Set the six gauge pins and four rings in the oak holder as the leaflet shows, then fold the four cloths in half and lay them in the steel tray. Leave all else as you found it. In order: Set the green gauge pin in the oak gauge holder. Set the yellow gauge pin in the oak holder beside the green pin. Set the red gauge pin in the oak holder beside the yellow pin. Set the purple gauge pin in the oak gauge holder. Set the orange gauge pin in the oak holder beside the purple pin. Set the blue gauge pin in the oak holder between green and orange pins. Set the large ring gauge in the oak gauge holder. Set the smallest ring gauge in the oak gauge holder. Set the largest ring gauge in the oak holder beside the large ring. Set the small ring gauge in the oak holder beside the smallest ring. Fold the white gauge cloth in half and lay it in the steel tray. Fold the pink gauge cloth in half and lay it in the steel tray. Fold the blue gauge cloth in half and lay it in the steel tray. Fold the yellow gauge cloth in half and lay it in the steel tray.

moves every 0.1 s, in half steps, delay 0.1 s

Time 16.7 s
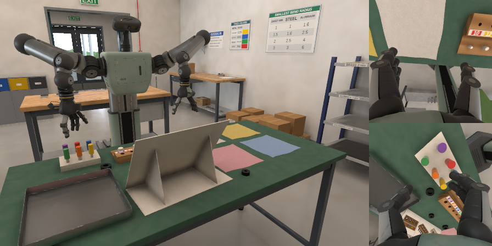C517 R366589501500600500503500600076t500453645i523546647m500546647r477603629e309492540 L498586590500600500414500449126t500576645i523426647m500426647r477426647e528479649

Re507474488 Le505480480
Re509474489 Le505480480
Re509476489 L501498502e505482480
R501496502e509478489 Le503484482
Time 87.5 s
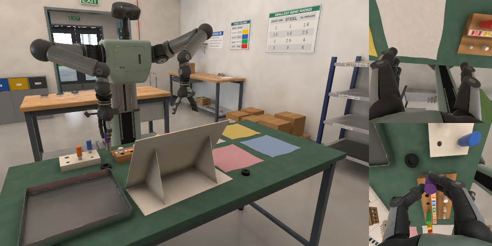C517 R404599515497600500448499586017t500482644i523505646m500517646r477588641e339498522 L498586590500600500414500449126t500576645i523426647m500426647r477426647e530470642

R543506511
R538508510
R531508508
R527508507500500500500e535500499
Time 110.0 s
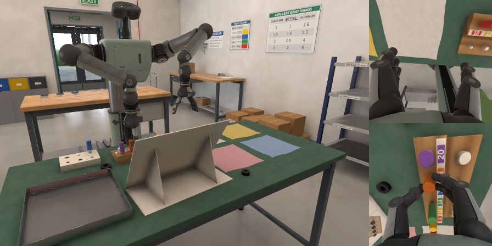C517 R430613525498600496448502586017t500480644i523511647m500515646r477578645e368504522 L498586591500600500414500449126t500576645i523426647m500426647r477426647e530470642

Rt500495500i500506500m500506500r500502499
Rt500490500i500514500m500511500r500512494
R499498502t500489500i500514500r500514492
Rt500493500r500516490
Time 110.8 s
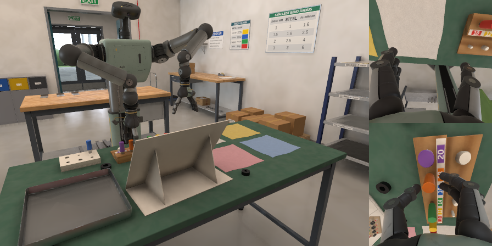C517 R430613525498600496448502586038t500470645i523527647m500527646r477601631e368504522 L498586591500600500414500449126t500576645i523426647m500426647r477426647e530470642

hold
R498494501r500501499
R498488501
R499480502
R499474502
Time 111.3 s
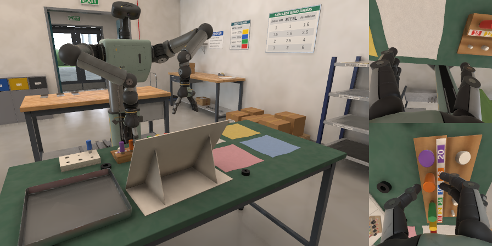C517 R430612525498600496448502586038t500471645i523527647m500527646r477602629e368503522 L498586591500600500414500449126t500576645i523426647m500426647r477426647e530470642

R498472501
R496474501
R492476502
R486476502
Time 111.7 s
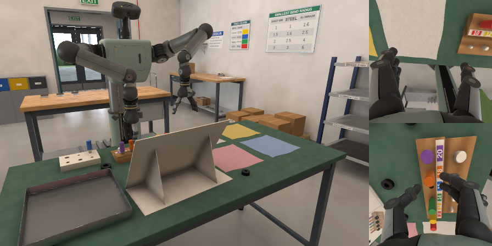C517 R430607525498600496448502586038t500471645i523527647m500527646r477602629e367500522 L498586591500600500414500449126t500576645i523426647m500426647r477426647e530470642

R477476500
R469478502e475482499
R461482501e464484498
R452488501e453490496
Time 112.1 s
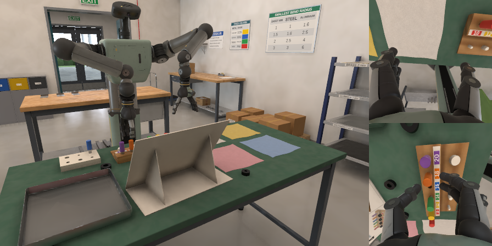C517 R426602525498600496448502586038t500471645i523527647m500527646r477602629e362497522 L499586591500600500414500449126t500576645i523426647m500426647r477426647e530470642

R446494501502500499500e452496499
R440498502
R436498501
R432498502
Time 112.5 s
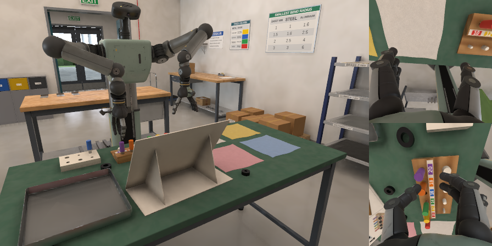C517 R414600525499600497448502586038t500471645i523527647m500527646r477602629e350495522 L498586591500600500414500449126t500576645i523426647m500426647r477426647e530470642

R430498503502500499500
R432498500
R432500500
R434500502
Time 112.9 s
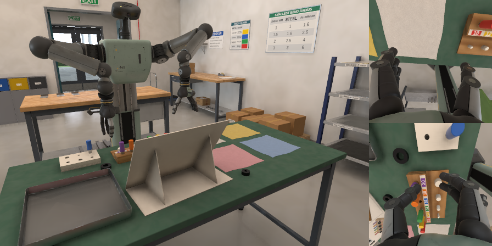C517 R399600525499600498448501586038t500471645i523527647m500527646r477602629e335496523 L498586591500600500414500449126t500576645i523426647m500426647r477426647e530470642

R436500501502500499500e439500519
R438504501e441498521
R447508502e455508519
R453512503e461514517
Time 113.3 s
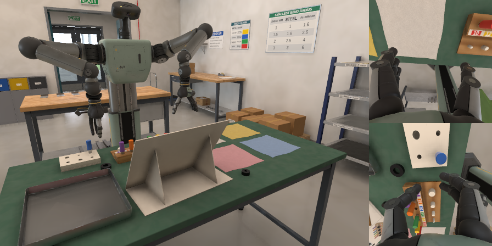C517 R385601525500600499448501586038t500471645i523527647m500527646r477602629e320496528 L498586590500600500414500449126t500576645i523426647m500426647r477426647e530470642

R459514501e467510515
R465514501
R476514503
R484516502
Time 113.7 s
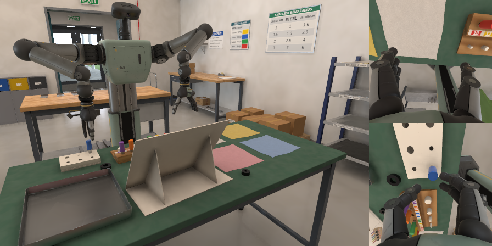C517 R376604525500600499448501586038t500471645i523527647m500527646r477602629e312498532 L498586590500600500414500449126t500576645i523426647m500426647r477426647e530470642

R492518502
R498516501
R502516501
R501518502
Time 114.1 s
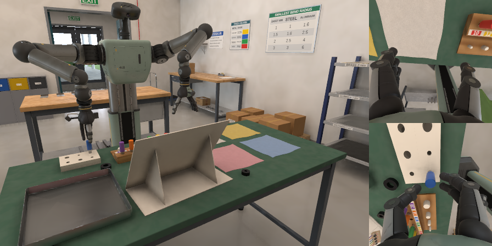C517 R374608525499600499448500586038t500471645i523527647m500527646r477602629e311501532 L498586590500600500414500449126t500576645i523426647m500426647r477426647e530470642

R499518502e501520498
R501516502e499522498
R499512502
R501508502
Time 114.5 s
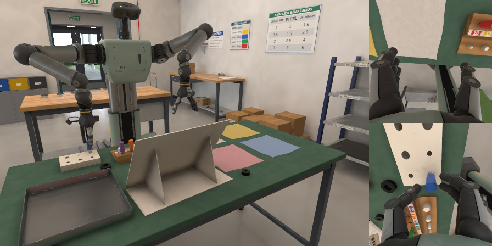C517 R374612525499600499448500586038t500471645i523527647m500527646r477602629e311504532 L498586590500600500414500449126t500576645i523426647m500426647r477426647e530470642

hold
hold
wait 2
Rt500501500i500498500m500499500
Rt500504500i500495500m500495500
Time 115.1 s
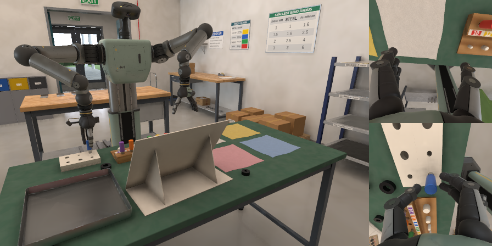C517 R374613525499600499448500586038t500471645i523527647m500527646r477602629e312504532 L498586590500600500414500449126t500576645i523426647m500426647r477426647e530470642

Ri500495500
Rt500504500i500495500m500495500
Rt500504500i500495500m500495500
Rt500504500i500495500m500495500
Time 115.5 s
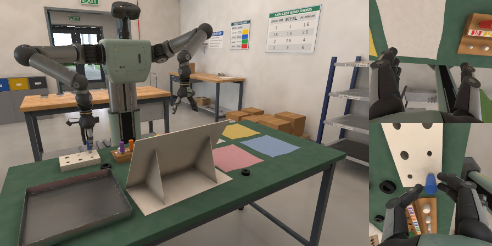C517 R374613525499600499448500586029t500475645i523522647m500522646r477602629e311504532 L498586590500600500414500449126t500576645i523426647m500426647r477426647e530470642

Rt500504500i500495500m500495500
Rt500504500i500495500m500495500
Rt500504500i500495500m500495500
Rt500504500i500495500m500500501
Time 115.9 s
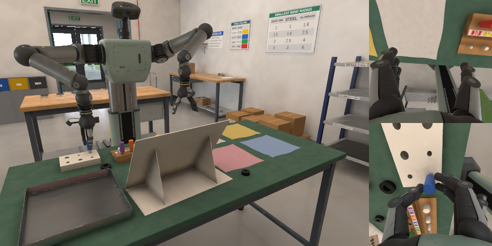C517 R374613525499600499448500586020t500479645i523516647m500517647r477602629e311504532 L498586590500600500414500449126t500576645i523426647m500426647r477426647e530470642

Rt500499500i500495500m500501500
Ri500495500
Ri500494500
Ri500494499
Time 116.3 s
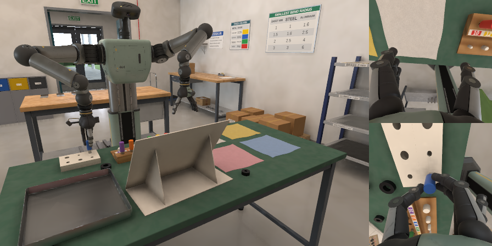C517 R374613525499600499448500586021t500479645i523510647m500518647r477602629e311504532 L498586590500600500414500449126t500576645i523426647m500426647r477426647e530470642

Ri500499499m500498499
Rt500505499i500498499m500495499r500499502
Rt500507498i500497498m500494498r500496504
Rt500506499m500496499r500494505
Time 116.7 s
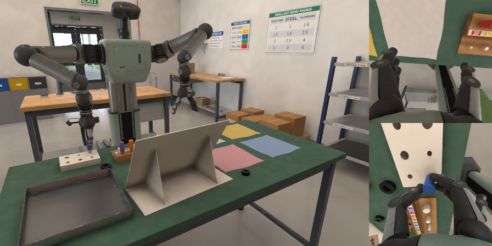C517 R374613525499600499448500586019t500479645i523507646m500516647r477602629e312504532 L498586590500600500414500449126t500576645i523426647m500426647r477426647e530470642

Rt500506498i500496498m500495498r500494505
Rt500506498m500494498r500494505
Rr500494505
Rt500507498i500496499m500493498r500493505
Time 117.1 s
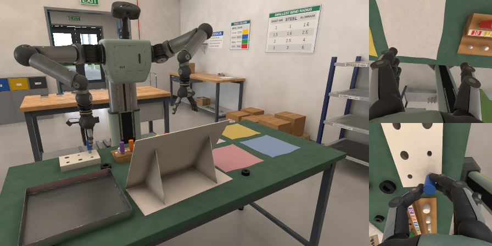C517 R374613525499600499448500586018t500480644i523506645m500516647r477595635e312504532 L498586590500600500414500449126t500576645i523426647m500426647r477426647e530470642

hold
hold
Rt500507497i500495498m500492497r500496502
R501498502t500508497r500495503
Rm500491497r500495503
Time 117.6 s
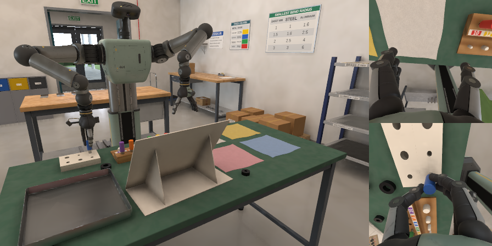C517 R374613525499600499448500586018t500481644i523506646m500516647r477588640e312504532 L498586590500600500414500449126t500576645i523426647m500426647r477426647e530470642

Rr500495502
Rr500497501
Rt500508497i500495498r500497501
Rt500509497r500496502
R501496502m500490497
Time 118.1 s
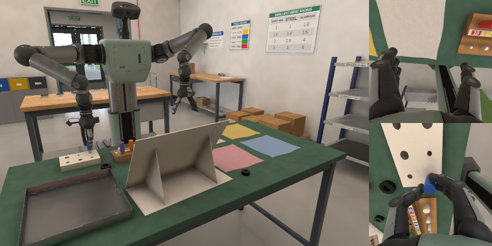C517 R374613525499600499448500586017t500481644i523506646m500516647r477581644e312504532 L498586590500600500414500449126t500576645i523426647m500426647r477426647e530470642

R501494502
R501488502
R501484502i500494498
R501480502
